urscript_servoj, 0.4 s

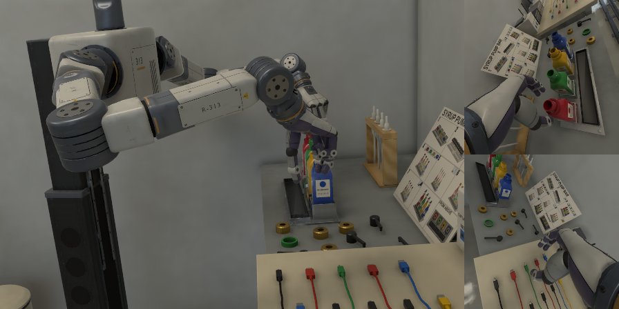R joints 65 63 -59 98 94 -65 -23, 560 -280 271, 0 1 -100, 61 79 0, 53, tips 15 13 124, 24 81 126, 7 81 125, -10 40 66, -21 39 59. L joints 15 66 -8 96 91 -72 -42, 499 418 198, 1 0 -100, -66 75 0, 56, tips 15 -10 125, 25 -83 126, 7 -80 125, -10 -42 57, -22 -41 52. Torso joints 734. Base. Camera 667 -1284 587, -24 94 -26, 97 23 -9
servoj([1.1425, 1.1029, -1.0356, 1.7164, 1.6455, -1.1360, -0.3966]) # right
rq_move(114) # right
set_thumb([0.015, 0.013, 0.124]) # right
set_index([0.024, 0.081, 0.126]) # right
set_middle([0.007, 0.081, 0.125]) # right
set_ring([-0.010, 0.040, 0.066]) # right
set_little([-0.021, 0.039, 0.059]) # right
servoj([0.2586, 1.1536, -0.1336, 1.6735, 1.5968, -1.2483, -0.7358]) # left
rq_move(105) # left
set_thumb([0.015, -0.010, 0.125]) # left
set_index([0.025, -0.083, 0.126]) # left
set_middle([0.007, -0.080, 0.125]) # left
set_ring([-0.010, -0.042, 0.057]) # left
set_little([-0.022, -0.041, 0.052]) # left
set_torso([0.734])
set_base([0.000, 0.000, 0.0000])

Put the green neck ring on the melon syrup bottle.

set_thumb([0.016, 0.013, 0.124]) # right
set_index([0.024, 0.081, 0.125]) # right
set_ring([-0.010, 0.040, 0.065]) # right
set_little([-0.021, 0.039, 0.060]) # right
servoj([0.3954, 1.1058, -0.2300, 1.8597, 1.5139, -1.3074, -0.5129]) # left
rq_move(79) # left
set_thumb([0.015, -0.006, 0.124]) # left
set_index([0.024, -0.088, 0.126]) # left
set_middle([0.007, -0.088, 0.125]) # left
set_ring([-0.010, -0.041, 0.064]) # left
set_little([-0.022, -0.040, 0.058]) # left
